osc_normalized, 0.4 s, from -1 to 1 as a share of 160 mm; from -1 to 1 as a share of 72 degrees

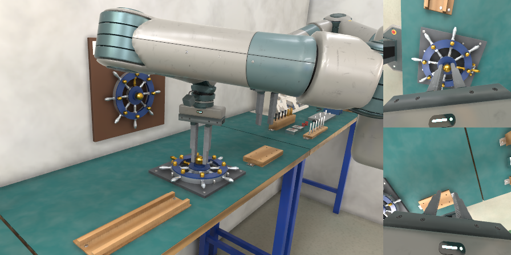R 498 -181 891, 0 0 -100, -47 -89 0, 40. L 512 166 832, 0 0 -100, 92 39 0, 25. Base. Camera -37 809 1186, 65 -71 -29, -73 -68 4

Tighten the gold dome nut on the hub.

[0.000, 0.000, 0.000, 0.000, 0.000, 0.000, 0.38, 0.000, 0.000, 0.000, -0.004, 0.004, 0.152, 0.38, 0.000, 0.000, 0.000]
